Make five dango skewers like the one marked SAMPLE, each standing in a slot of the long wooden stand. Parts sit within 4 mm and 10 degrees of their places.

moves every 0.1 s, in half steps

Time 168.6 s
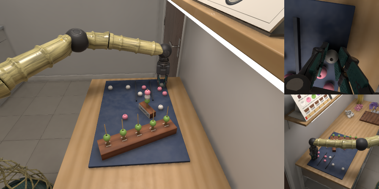C537 R532653487500600500599500490025e418571459

hold
hold
R499486498e496500502
R498470496
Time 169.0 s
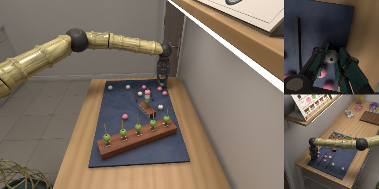C537 R533652487500600501599500490025e418571459

R497448479
R496430460
R494424438500498500500e484446499
R495428425497496499500
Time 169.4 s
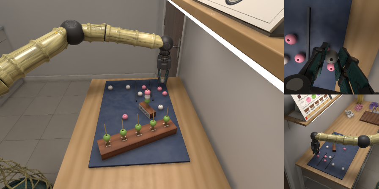C537 R532638477500600501600500491025e415561459

R495436416498496501500
R493440412498496501500e488448490
R495444407498496501500e490454489
R493448408498496501500e496456487
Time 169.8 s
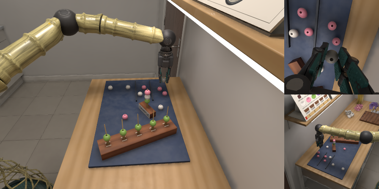C537 R531625458500600501600500494025e412549457

R494450405498496501500e498454483
R494452405498496501500e499456480
R494454405498494501500e503458479
R494456401e505460478
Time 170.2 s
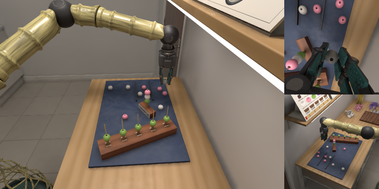C537 R530615437500600501600500498025e412539453

R494460401498496501500e510462475
R494460401498496501500e509462473
R494462401498496501500e510464471
R494464401500496500500e512466470
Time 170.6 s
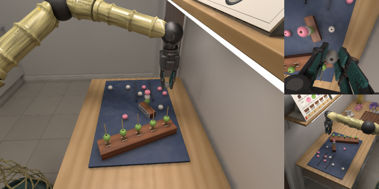C537 R529607416500600501600500500025e414530447

R493470403500496500500e515470471
R493474408498496501500
R495480420
R495486431497498499500
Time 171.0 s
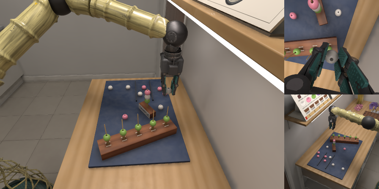C537 R528602397500600501600500503025e417524440

R495494444e512490483
R496500460e511498490
R497506475e509502496
R498508487500500500500e505504497
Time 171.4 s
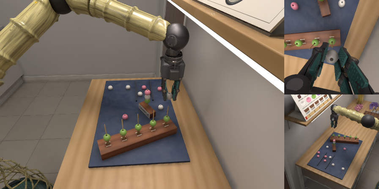C537 R527603389500600500600500503025e419522437

hold
hold
R498498501
hold
hold
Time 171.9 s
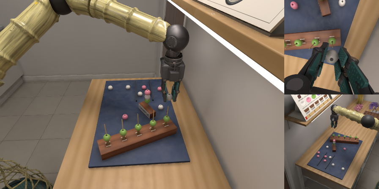C537 R527604389500600500600500503025e419523437

R501510502
R502522504
R500536504
R499544503
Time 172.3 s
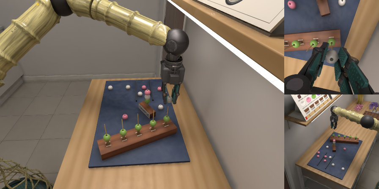C537 R528608389500600500600500503025e421524437

R498538501e510520506
R498528501500500500500
R497528504
R497536504
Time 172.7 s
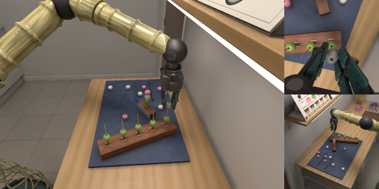C537 R528615390500600500600500503025e422528438

R495550504
R496560506e510528511
R495550504e510526511
R498532501
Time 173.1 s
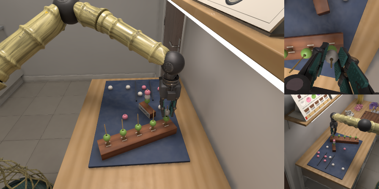C537 R527628391500600500600500503025e424533440

R497514499
hold
hold
hold
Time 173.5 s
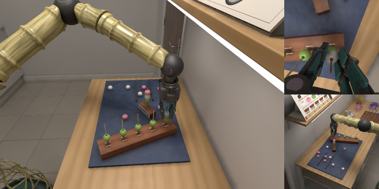C537 R527630391500600500600500503025e425533440

hold
R498500501500500500518
hold
hold
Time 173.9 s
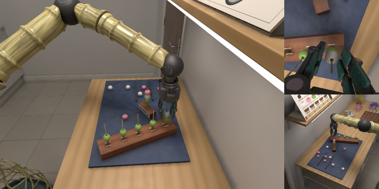C537 R527630391500600500600500503044e425533440

hold
R499496498
R499484498
R498468501
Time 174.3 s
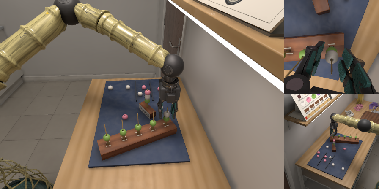C537 R527629391500600500600500503043e424533440

R498444501
R496434502e485478496
R497450512500496500500e484488503
R497478530500492500500
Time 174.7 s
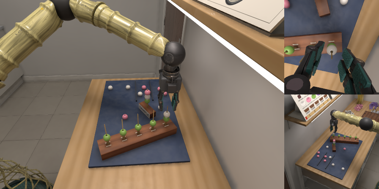C537 R527617392500600500600500504043e421528440

R498512555500486500500
R497536572498480501500
R496550584498476501500e486530531
R494558589500474500506e486534531
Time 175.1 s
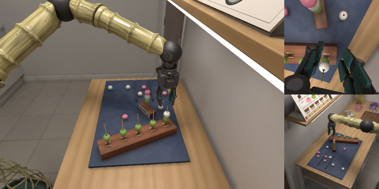C537 R527624406500600499598500518043e418532444

R495562585502476499500e489532528
R496560575502478499500e493530521
R497552562500480500497e495528518
R496546551500482500500e498526514
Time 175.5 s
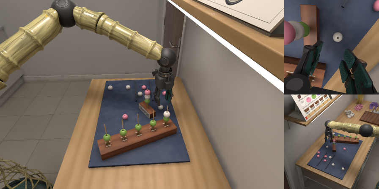C537 R526637423500600499594501535049e416539449

R497540539502488499500e499522512
R499534530502494499500
R497524517
R497514508
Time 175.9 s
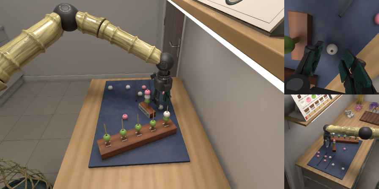C537 R526644429499600499591501540046e416543452

R497506504
hold
hold
R497506499
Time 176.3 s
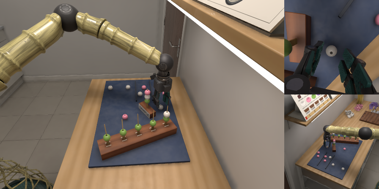C537 R526646430500600500592500540046e416543452

R497516499
R497528499
R500534500
R499528498
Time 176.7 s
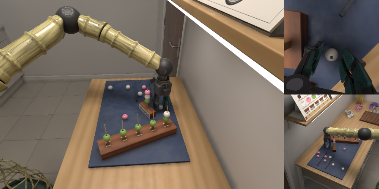C537 R526652430500600500592500540046e417546452

R497516499502498499500
Re499506503
hold
hold
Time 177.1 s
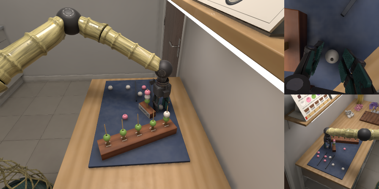C537 R525653430500600501591500541046e418547452

R500500500500500500475
hold
hold
hold
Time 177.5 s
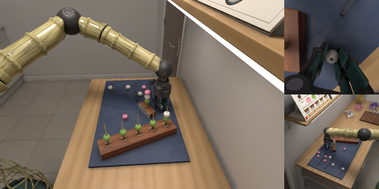C537 R525654430500600500591500541026e418547452

hold
hold
R498498501500500500494
hold
hold
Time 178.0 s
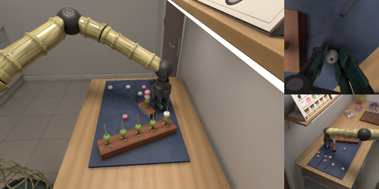C537 R525654430500600500591500541026e418547452

hold
R499486498
R499468498
R496442495
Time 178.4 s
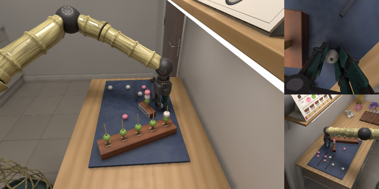C537 R526651430500600501591500541026e417545452

R494422487e482460495
R492406475e479454493
R487404464
R485408452
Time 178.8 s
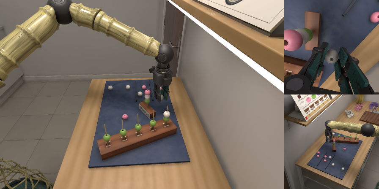C537 R524630424500600501591499541026e413535449

R483412442e483446479
R482418435e484454481
R480424432498500501500
R478432426
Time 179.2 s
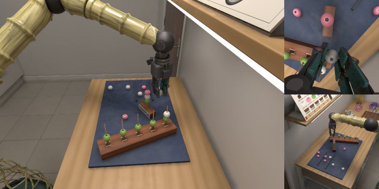C537 R520614411500600501591499541026e410523444

R477436420
R476446418e494462474
R477456420e498470477
R480470427e500474478
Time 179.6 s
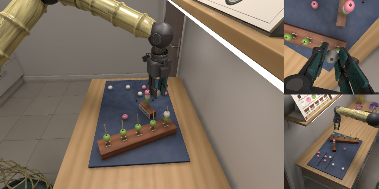C537 R515602392500600501591499541026e408513438

R482484435e504480480
R485498452
R490510465
R493514481
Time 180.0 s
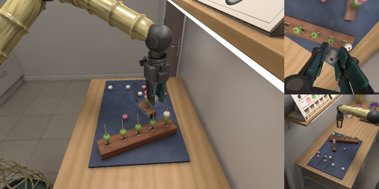C537 R512602382500600501591500541026e409510434

R496512491
hold
R498500501
hold
hold
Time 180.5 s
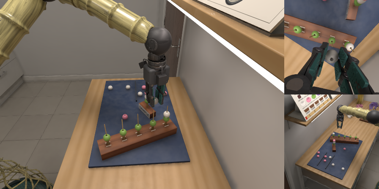C537 R512603382500600500591500541026e410510434

R499510503
R497524504
R497538504
R497544504e511522513
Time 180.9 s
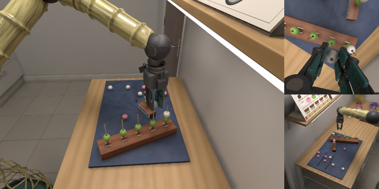C537 R512610382500600500591500541026e411512434

R499538503e510520511
R499528503
R498526501
R496536500
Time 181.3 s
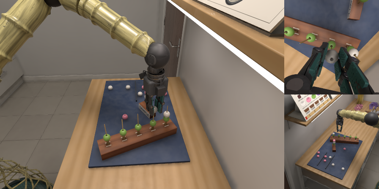C537 R512616383500600500591500541026e413515436

R496552502
R498562501e518528509
R498552501e516526510
R498532501499500498500e509514505
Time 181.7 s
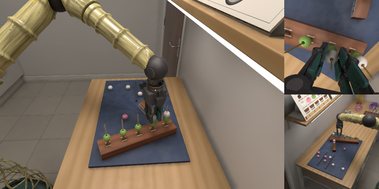C537 R512629383500600500591500541026e417520437

R497512499e504504500
R497502499e502502499
hold
hold
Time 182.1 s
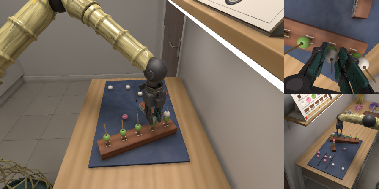C537 R512630383500600500591500541026e417520437

hold
R497500499500500500518
hold
hold
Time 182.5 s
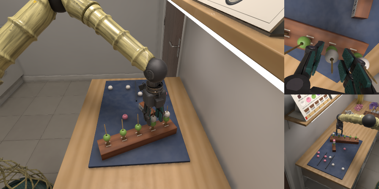C537 R512630383500600500591500541044e417520437

hold
R498496501
R498484501
R498466501
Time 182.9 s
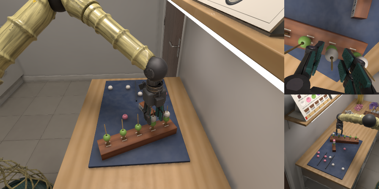C537 R512628383500600500591500541044e417520437

R498438501
R497418504500498500500e472472498
R495418518500490500500e466474503
R492430539500482500500
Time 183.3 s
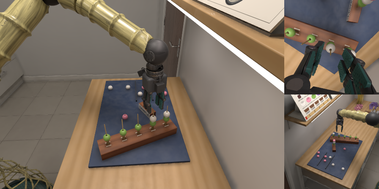C537 R511612386501600500589499545044e411514437

R489446565498474501500
R485460583498466501500
R483474593500462500500e454490520
R485486596501462502500e459494520
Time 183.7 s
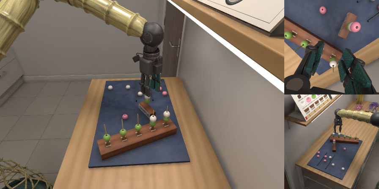C537 R508604404500600499575500567044e400510440

R485498596501462502500e464498517
R485504596500460500500e466498517
R483510597500460500500e468502518
R482516595500462500500e475506517
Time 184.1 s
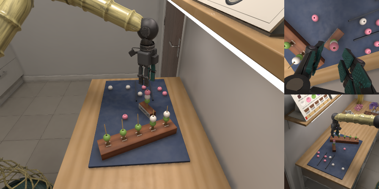C537 R505606425500600499552501586044e393510444

R484526595502462499500e479510517
R486534589503462501505e486512516
R485542587501462502500
R485550583500462500500
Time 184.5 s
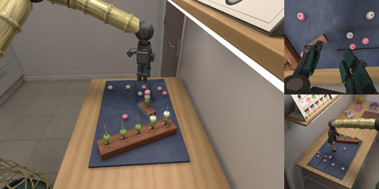C537 R502613442500600499529501596049e389513448

R486558576502462499497
R488564568502464499500e506524517
R490568554502466499500e511528517
R492570544500468500500e515528513
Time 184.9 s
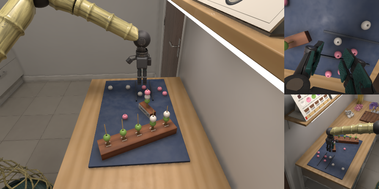C537 R499629458500600499498501600046e390518452

R494568529500474500500e518526509
R496562520502480499500e519524506
R496552511502488499500e516520506
R497544504e513518505
